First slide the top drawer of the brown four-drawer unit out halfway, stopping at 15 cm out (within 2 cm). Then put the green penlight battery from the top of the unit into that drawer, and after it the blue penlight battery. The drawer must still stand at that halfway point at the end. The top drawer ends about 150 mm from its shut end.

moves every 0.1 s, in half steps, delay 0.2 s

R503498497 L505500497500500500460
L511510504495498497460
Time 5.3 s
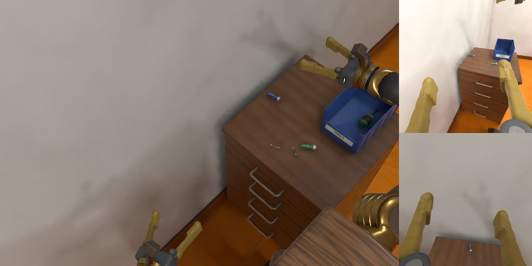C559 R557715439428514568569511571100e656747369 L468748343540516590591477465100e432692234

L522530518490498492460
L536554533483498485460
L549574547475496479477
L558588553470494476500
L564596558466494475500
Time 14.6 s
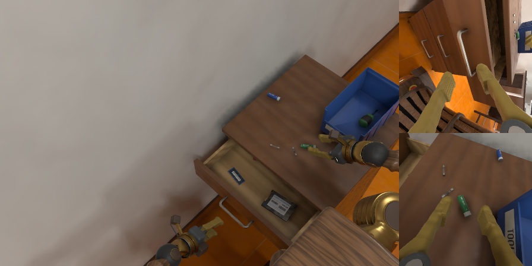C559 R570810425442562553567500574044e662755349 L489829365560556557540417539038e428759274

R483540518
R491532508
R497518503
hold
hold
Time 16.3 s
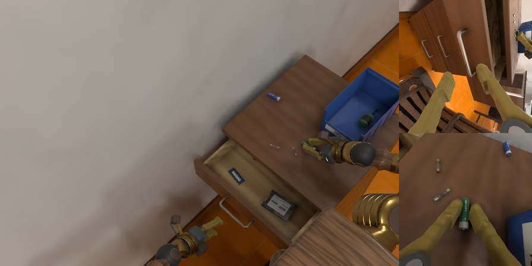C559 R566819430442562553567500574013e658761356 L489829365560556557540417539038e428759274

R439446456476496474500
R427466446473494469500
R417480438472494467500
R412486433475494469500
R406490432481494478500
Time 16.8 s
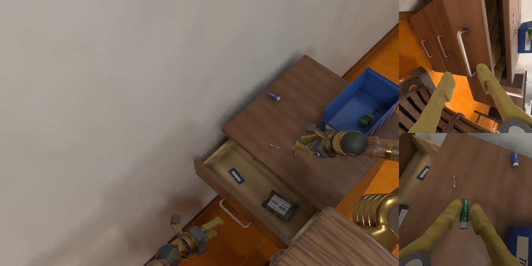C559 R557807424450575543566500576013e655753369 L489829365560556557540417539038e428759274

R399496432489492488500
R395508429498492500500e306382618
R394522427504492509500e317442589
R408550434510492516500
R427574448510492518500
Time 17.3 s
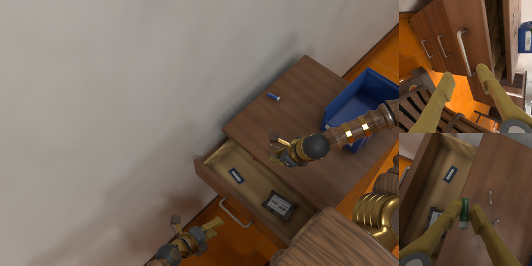C559 R535805410461586532562499578013e626725401 L489829365560556557540417539038e428759274

R453594463510494518500
R475604477508496517500
R489610486507498515500
R496610491507498515500
R500608492507498513500
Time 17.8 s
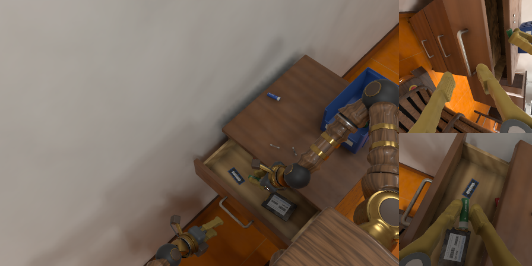C559 R519821400451579537559499581013e601733411 L489829365560556557540417539038e428759274

R503598493506498511500
R503580495506500507500
R503558497505500505500
R503534497
R505516497500500502511
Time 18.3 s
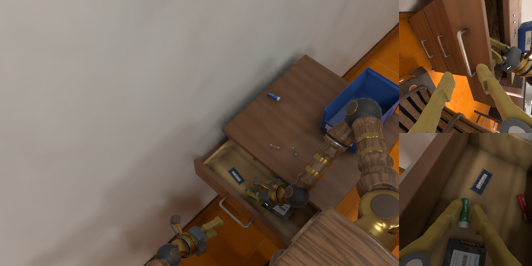C559 R518842399443572541559501581013e594751410 L489829365560556557541417539038e428759274

hold
hold
hold
hold
hold
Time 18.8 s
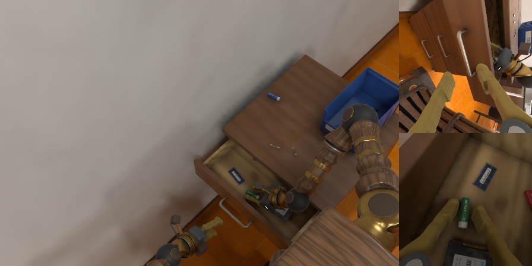C559 R518847399442570541559501581024e594755409 L489829365560556557540417539038e428759274

hold
R504474499502498498500
R504444501
R504408501
R504388501
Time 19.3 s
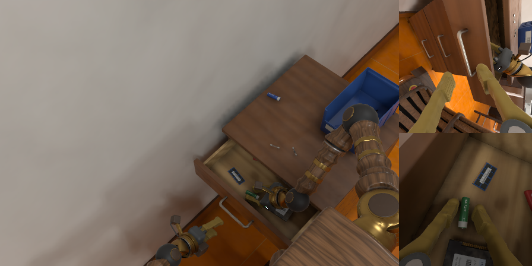C559 R518846399443571541559501581024e594754409 L489829365560556557540417539038e428759274

R505374503
R506370507500500500514
R511374522
R519388543500502500500
R530422573500504498500
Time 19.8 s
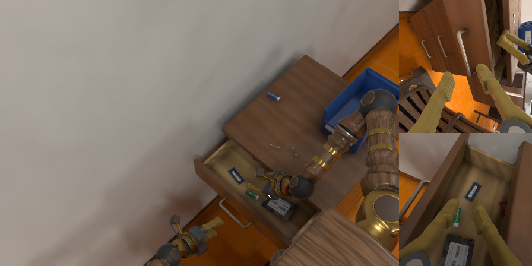C559 R519822400443571541558500581026e604739410 L489829365560556557540417539038e428759274

R540456600
R546486619498504498500
R549498624498504498500
R549504624498506498500
R549504624499506496500
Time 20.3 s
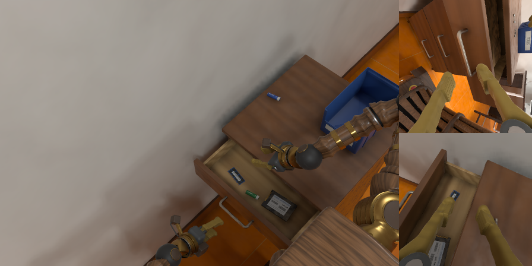C559 R525807417444572541560500580038e623730403 L489829365560556557540417539038e428759274

R550504626
R552502626499504496500
R552502626499504496500
R551502624499506496500
R552502618499506496500
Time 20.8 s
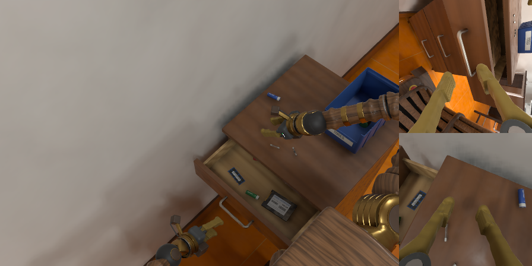C559 R535809445447574542562500578038e628728400 L489829365560556557540417539038e428759274

R551502612499506496500
R544494601
R532490583
R518490547
hold
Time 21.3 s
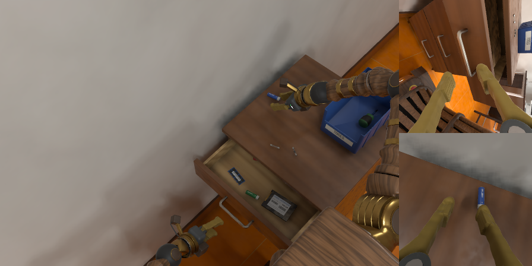C559 R545811471450576541564501576038e608712406 L489829365560556557540417539038e428759274

hold
hold
hold
R505500495
R503502497500502500500
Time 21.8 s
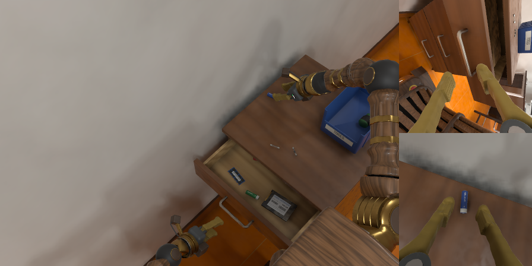C559 R547810477451576542565500576038e597709407 L489829365560556557540417539038e428759274

R497512503
R488526511500504500500
R481538514
R479542515
R484538510502502500500
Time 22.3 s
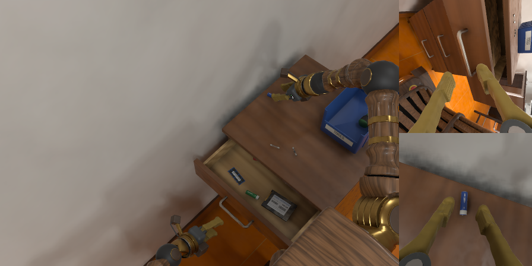C559 R546812478451576542565500576038e595711408 L489829365560556557540417539038e428759274

R491530506
hold
R503506497
hold
R505500495500500500462
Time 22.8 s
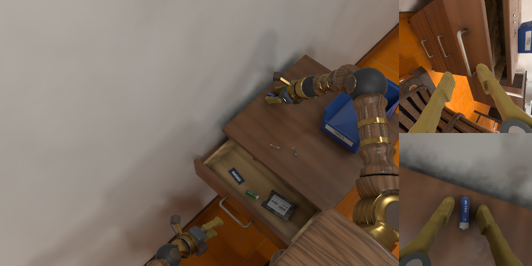C559 R542820482452576543566500575038e590719411 L489829365560556557540417539038e428759274

hold
hold
hold
hold
hold
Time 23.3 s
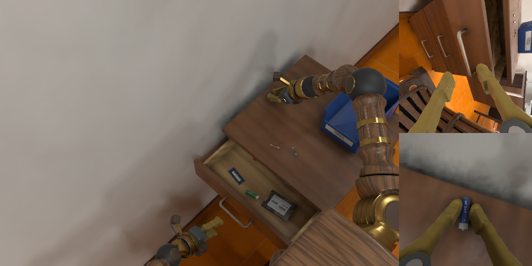C559 R542820482452576543566500575013e589719411 L489829365560556557540417539038e428759274

hold
hold
R517478486502504500500
R527458474502506502500
R537436453502508502500
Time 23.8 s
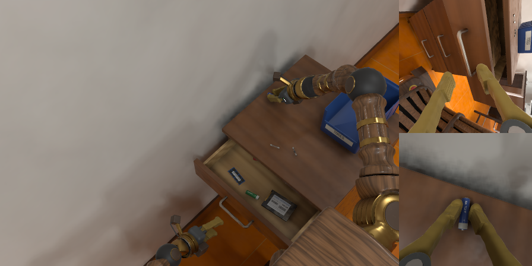C559 R542820482452576543566500575013e589719411 L489829365560556557540417539038e428759274

R532434432500510502500
R516450423500510502500
R500468422500512502500
R488480427502510502500
R477484421502512502500
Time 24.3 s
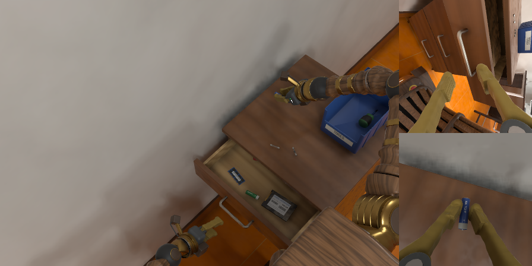C559 R546809473454576546570500571013e616718405 L489829365560556557540417539038e428759274

R469490404502516502500
R462492390504518501500
R458492382505518503500
R455494379505518503500
R455494379503520503500
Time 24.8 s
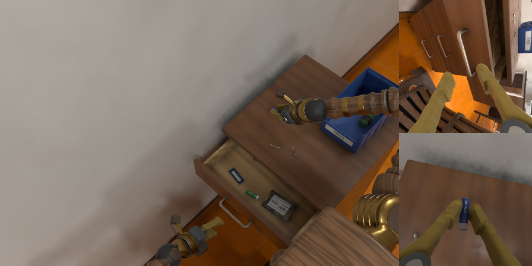C559 R541807454458574552578499563013e629729400 L489829365560556557540417539038e428759274

R455496379503520503500
R455496379502518502500
R456502381502518502500
R454510383502518502500
R460534398502518502500
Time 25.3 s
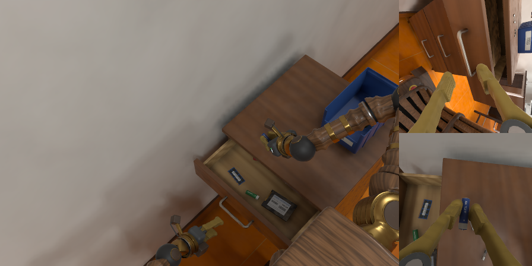C559 R530806427465572560586499551013e616728406 L489829365560556557540417539038e428759274

R467560423502514502500
R478584456502510502500
R488598484
R495604503
R499606513
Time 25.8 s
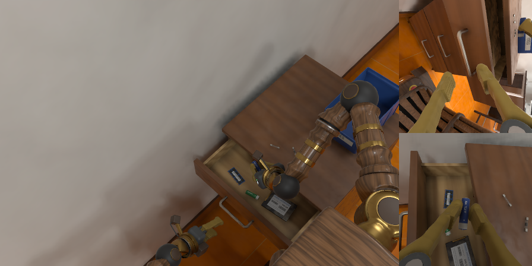C559 R522815408471570565591499541013e587735412 L489829365560556557540417539038e428759274

R499602515
R501596514
R501580512
R502562510
R503538505
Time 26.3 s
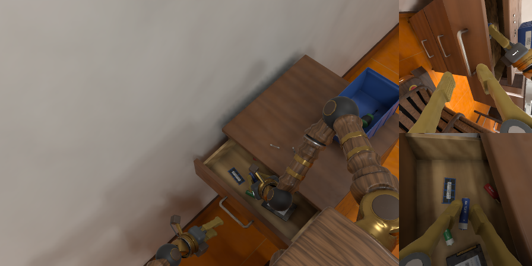C559 R520838410472570566592500540013e579749410 L489829365560556557541417539038e428759274

R502518502
R502506500500500500511
R502500498
hold
hold
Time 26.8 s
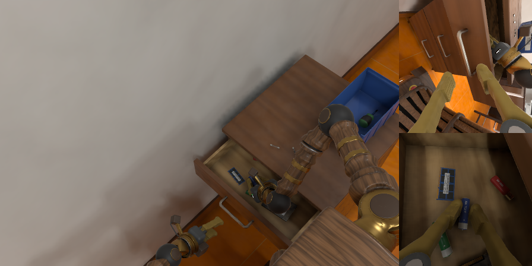C559 R520846412471570566592500540017e577754409 L489829365560556557540417539038e428759274

hold
hold
R502476498
R499450496
R497418495
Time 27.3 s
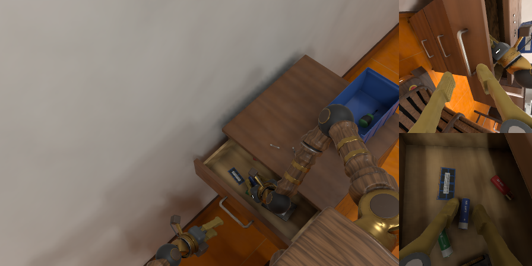C559 R520847411472570566592500540024e577754409 L489829365560556557540417539038e428759274

R496400493
R494386493
R494378491
R496376489
R500378480500500500540
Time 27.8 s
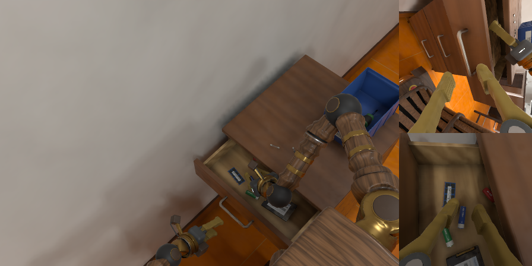C559 R519830411471570565592500540024e582744411 L489829365560556557540417539038e428759274

R509388465500500500540
R518402449502500500540
R524428442502502498531
R523452444
R514474462
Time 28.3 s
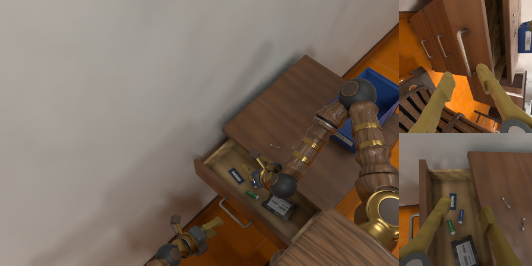C559 R520804405471570565591500541059e587730412 L489829365560556557540417539038e428759274

hold
hold
hold
hold
hold
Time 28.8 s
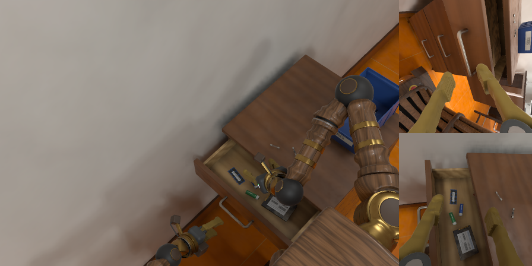C559 R522798399472570566592499539070e584727412 L489829365560556557540417539038e428759274

hold
hold
hold
hold
hold
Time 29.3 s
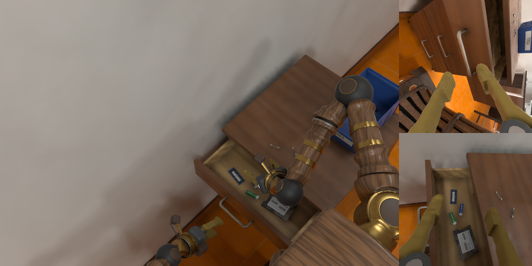C559 R522798399472570566592499539070e584727412 L489829365560556557540417539038e428759274

hold
hold
hold
hold
hold
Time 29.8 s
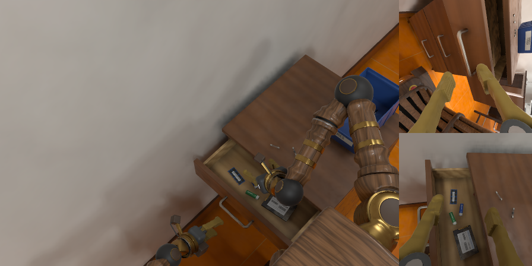C559 R522798399472570566592499539070e584727412 L489829365560556557540417539038e428759274

hold
hold
hold
hold
hold
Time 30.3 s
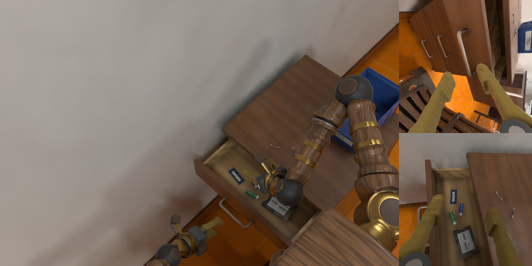C559 R522798399472570566592499539070e584727412 L489829365560556557540417539038e428759274

done
